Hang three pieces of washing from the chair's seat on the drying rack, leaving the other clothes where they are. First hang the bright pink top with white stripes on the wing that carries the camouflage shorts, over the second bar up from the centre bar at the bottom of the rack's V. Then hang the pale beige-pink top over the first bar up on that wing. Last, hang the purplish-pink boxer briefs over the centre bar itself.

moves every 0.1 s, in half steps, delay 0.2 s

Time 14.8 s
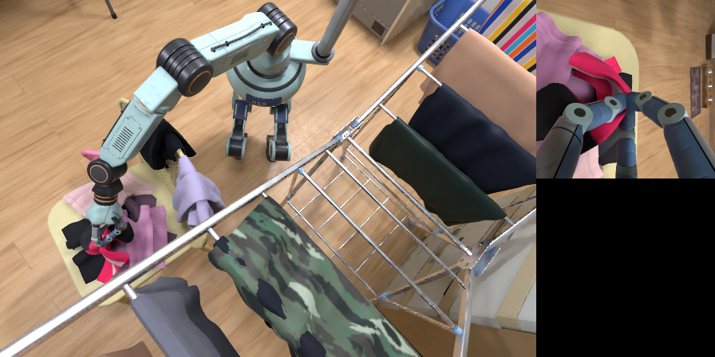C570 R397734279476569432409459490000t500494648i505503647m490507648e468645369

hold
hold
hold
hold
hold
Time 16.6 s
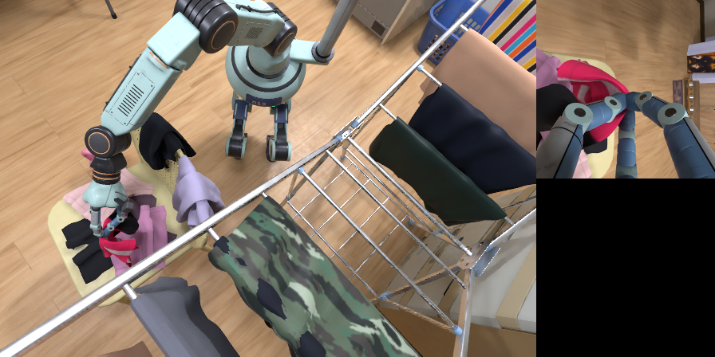C570 R414692282479563425412455487000t500494648i505503647m490507648e485614379

R556380517491494501500
R555380519493494501500
R557380520494494499500
R559378521496494500500
R559382521498494499500
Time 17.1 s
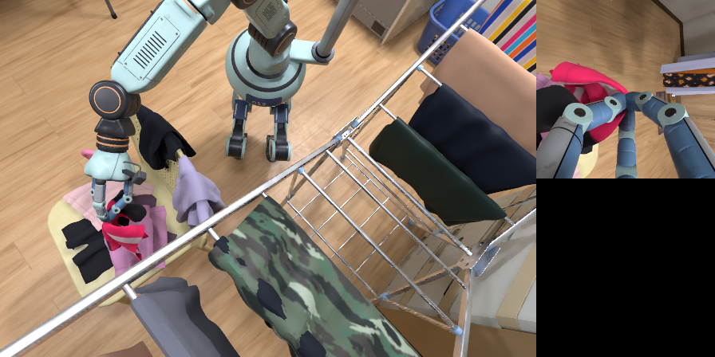C570 R430659286482556419413453486000t500494648i506503647m490507648e501597393

R559384519501494498500
R561386520503494499500
R564386519503494499500
R568388520503494499500
R570388519503494499500
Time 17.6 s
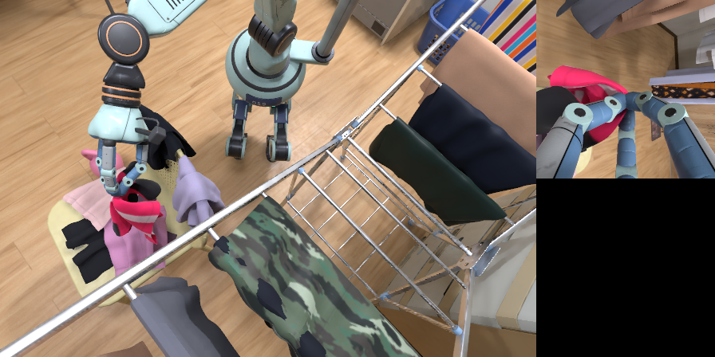C570 R446630291486556418414453482000t500494648i506503647m490507648e513590404

R576388520503494499500
R580394517503492499500
R587400515502492501500
R593406511502490501500
R603416509503488499500
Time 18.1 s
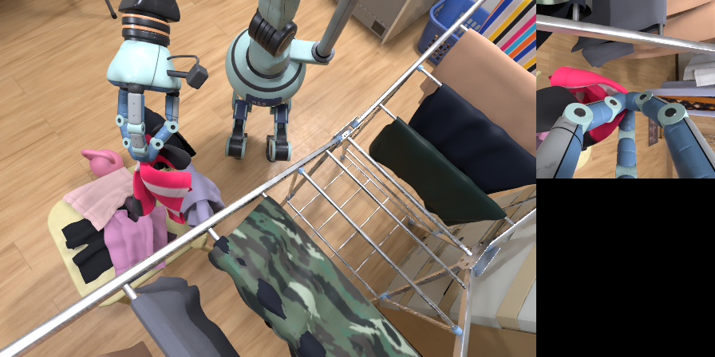C570 R469597296491558419415453476000t500494648i506503647m490507648e523586414

R610428503503486499500
R620444495502486501500
R627460489503484499500
R628482481503482499500
R627502472504482500500
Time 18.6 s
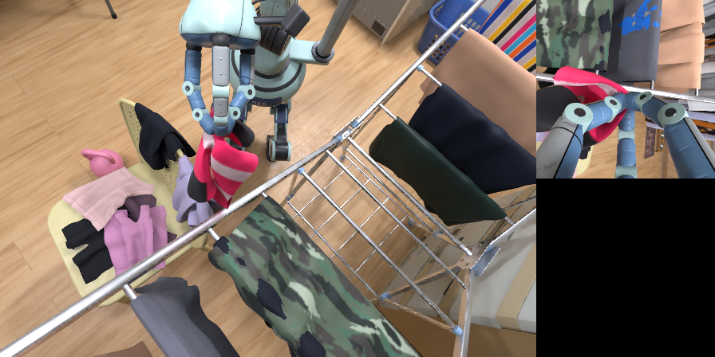C570 R500580296500560420418454466000t500494648i506503647m490507648e524585417

R628520465504484500500
R624534459504486500500
R618546457504488500500
R616556452504490500500
R611564449
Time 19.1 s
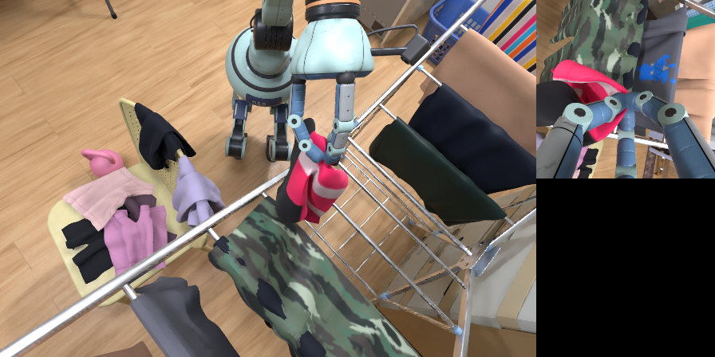C570 R531584287509563422423455455000t500494648i506503647m490507648e523586412

R606570450502496501500
R599576451502496501500
R593580450
R583584453500500500500
R564584462498502499500
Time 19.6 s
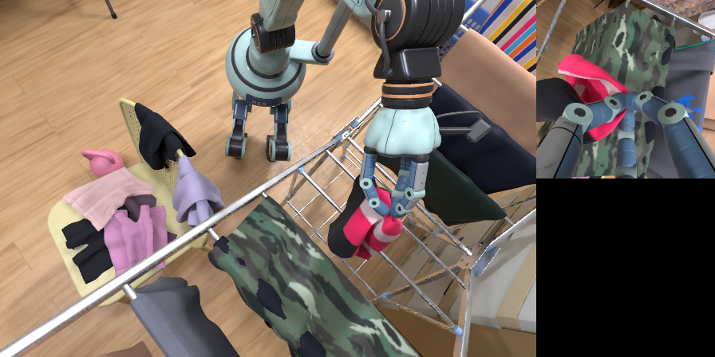C570 R562605271512565425425456450000t500494648i506503647m490507648e530592396

R533586475498502499500
R505584489
R493568495
R493548497
R496526498
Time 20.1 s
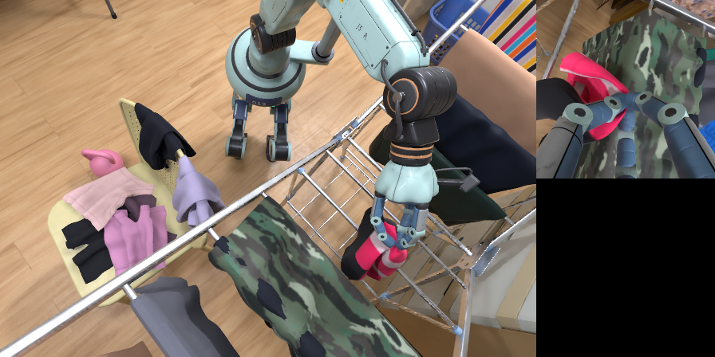C570 R571625265511564424425456451000t500494648i506503647m490507648e533595392

R499508502
R499500502
hold
hold
hold
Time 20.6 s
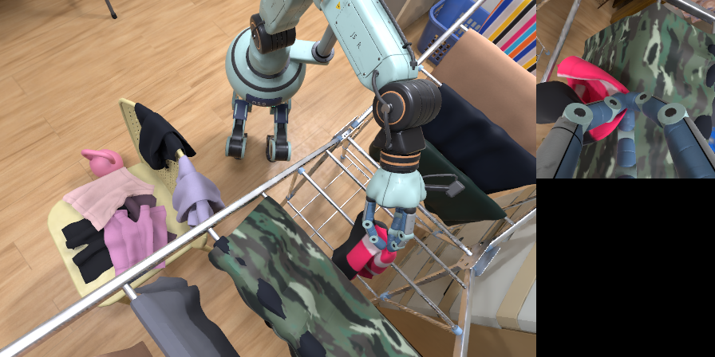C570 R570630264511564424425456451000t500494648i506503647m490507648e533594393

hold
hold
hold
hold
hold
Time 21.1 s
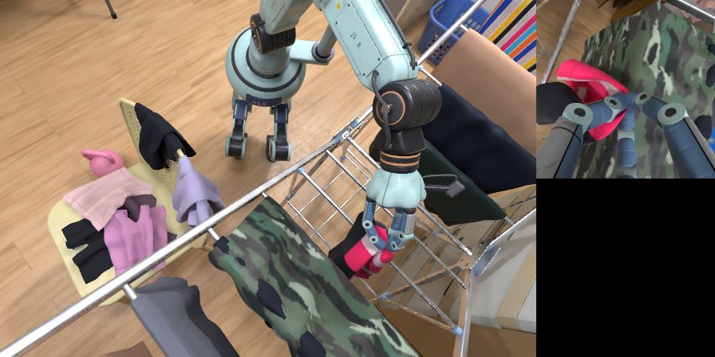C570 R570630264511564424425456451000t500494648i506503647m490507648e533594393

hold
hold
hold
hold
hold
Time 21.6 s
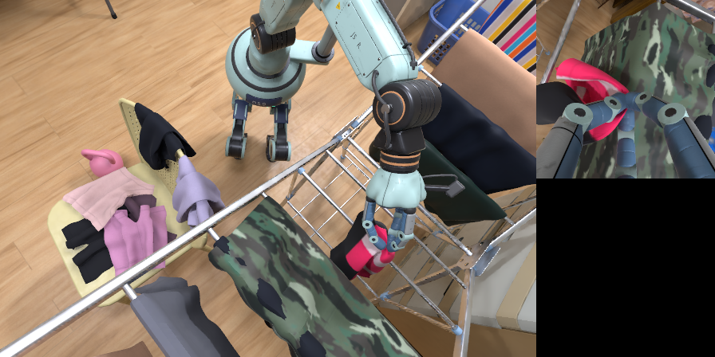C570 R570630264511564424425456451000t500494648i506503647m490507648e533594393

hold
hold
hold
hold
hold
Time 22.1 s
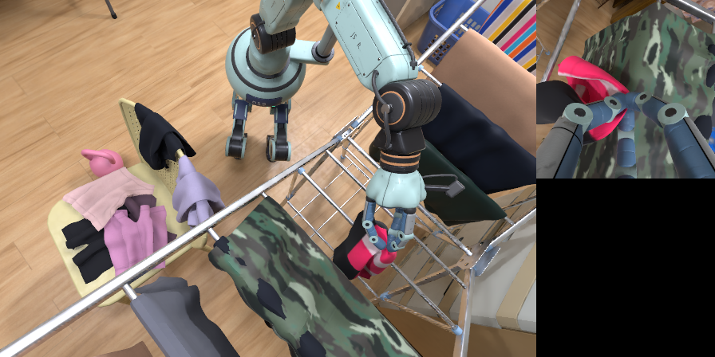C570 R570630264511564424425456451000t500494648i506503647m490507648e533594393

hold
hold
hold
hold
hold
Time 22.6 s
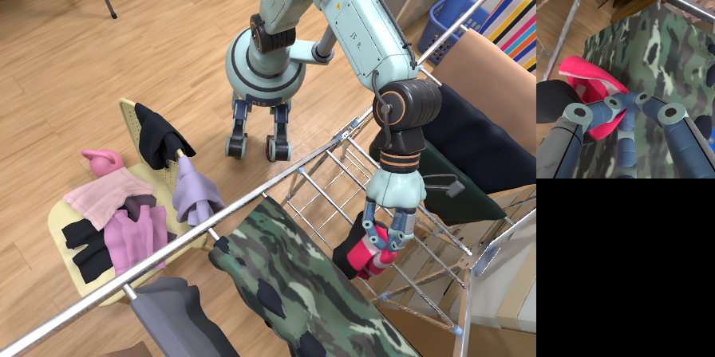C570 R570630264511564424425456451000t500494648i506503647m490507648e533594393

hold
hold
hold
hold
hold
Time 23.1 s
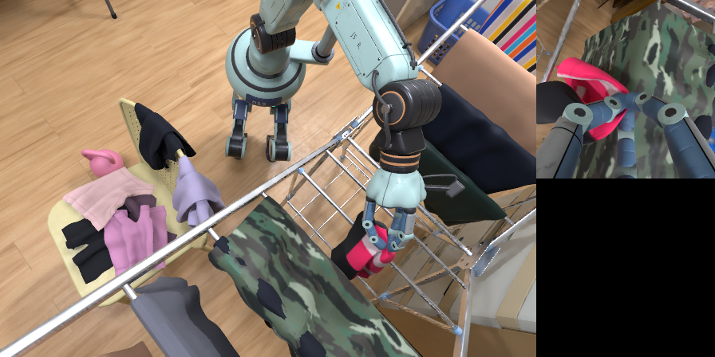C570 R570630264511564424425456451000t500494648i506503647m490507648e533594393

hold
hold
hold
hold
hold
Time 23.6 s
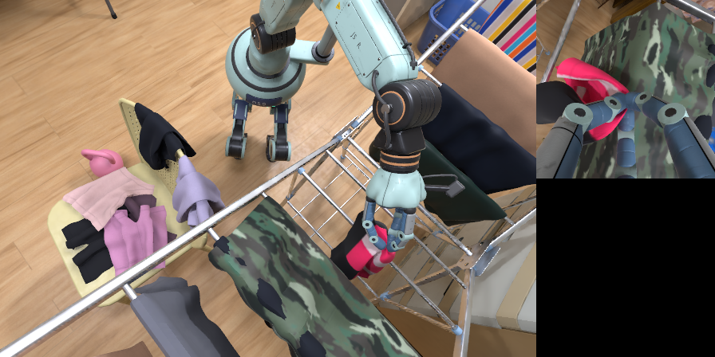C570 R570630264511564424425456451000t500494648i506503647m490507648e533594393

hold
hold
hold
hold
hold
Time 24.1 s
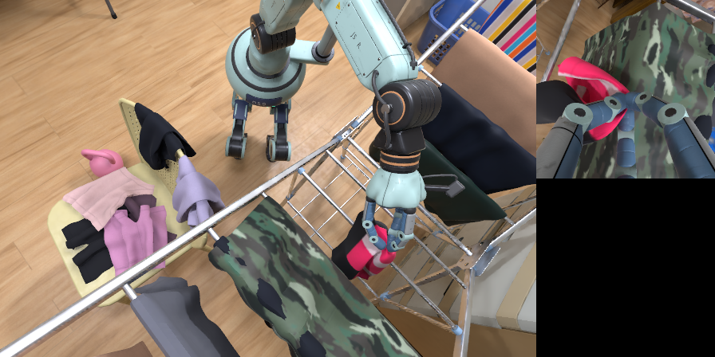C570 R570630264511564424425456451000t500494648i506503647m489507648e533594393

hold
hold
hold
hold
hold
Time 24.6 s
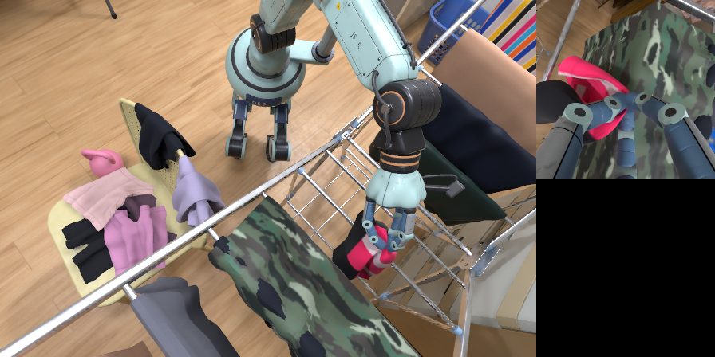C570 R570630264511564424425456451000t500494648i506503647m489506648e533594393

hold
R512506512
R527512524
R534512532
R534514532
R528524527
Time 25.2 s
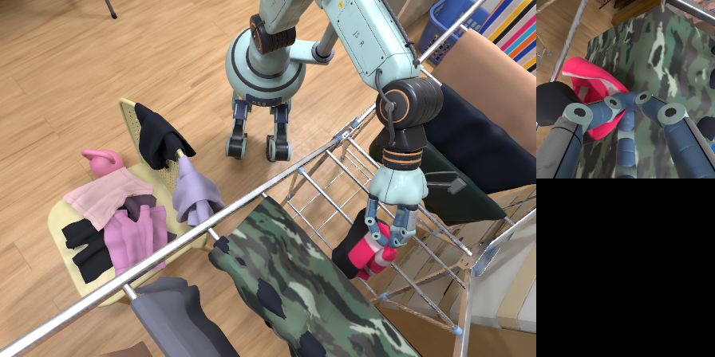C570 R574632268511564424425456451000t500494648i506503647m489506648e533593395

R523532523
R520536519
R518538519500502500500
R515540515
R514540513
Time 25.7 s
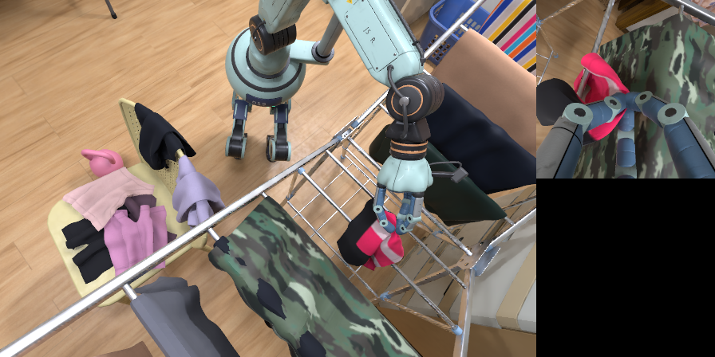C570 R581640274511564424425456451000t500494648i506503647m489506648e533592398

R509540508
R505538504
R499538502
R497538501
R499536502
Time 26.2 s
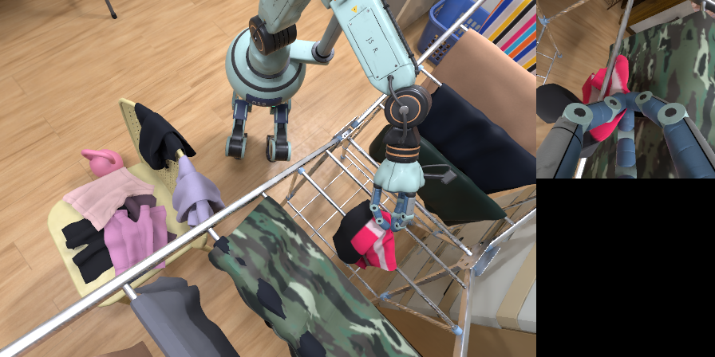C570 R584650277511564424424456452000t500494648i506503647m489506648e534592397

R502534501
R502530501
R503524503
R504520506
R505518504
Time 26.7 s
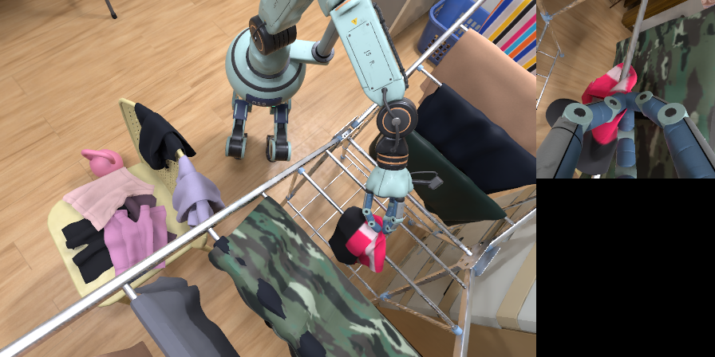C570 R584660277511564424424456452000t500494648i506503647m489506648e535593395

R504512502
hold
hold
hold
hold
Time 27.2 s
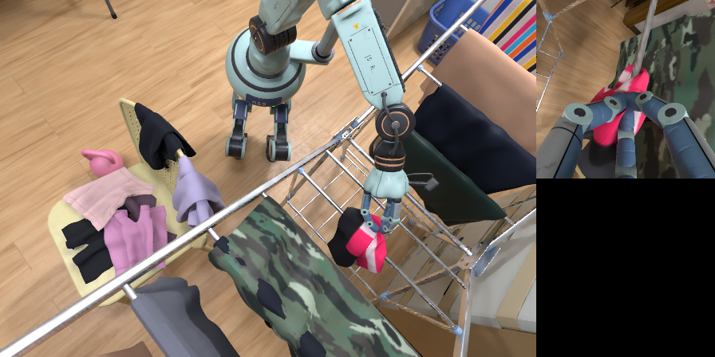C570 R585663278511564424424456451000t500494648i506503647m489506648e535594395

hold
hold
hold
hold
hold
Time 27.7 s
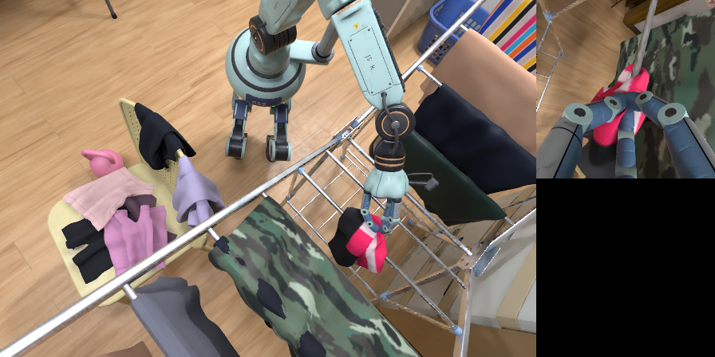C570 R585663278511564424424456451000t500494648i506503647m489506648e535594395

hold
R499482502500496500500
R501464503500490500500
R503452503500486500500
R505450504500484500500
